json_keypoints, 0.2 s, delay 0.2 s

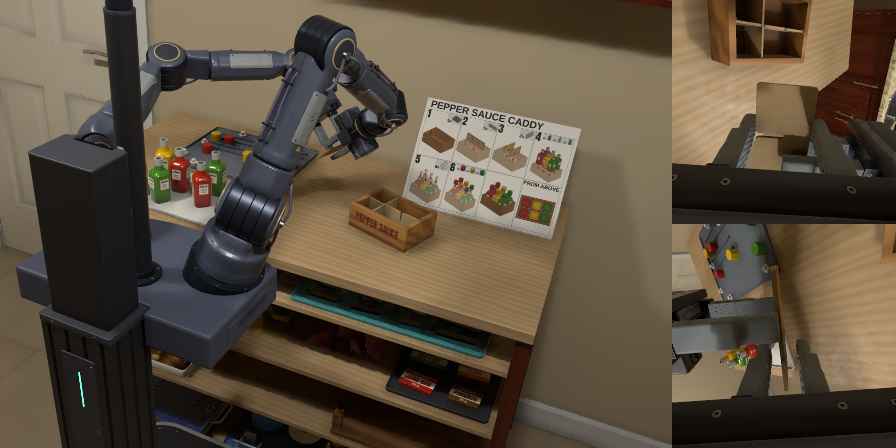R 497 -183 230, 22 68 -70, -21 -67 -71, 23. L 536 -176 229, -21 -67 -71, -22 -68 70, 53. Base. Camera -991 -804 962, 80 32 -50, 41 -91 7
{"right": {"points": [471.0, -264.2, 313.9, 502.0, -168.4, 245.1, 492.6, -197.4, 214.2]}, "left": {"points": [561.0, -95.9, 314.6, 527.7, -201.1, 255.0, 543.4, -151.8, 203.8]}, "base": [0.0, 0.0, 0.000]}

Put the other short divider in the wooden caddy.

{"right": {"points": [470.8, -263.5, 313.9, 499.3, -175.4, 236.9, 494.9, -189.0, 222.4]}, "left": {"points": [561.2, -95.8, 314.6, 528.9, -197.8, 251.6, 542.6, -154.9, 207.0]}}
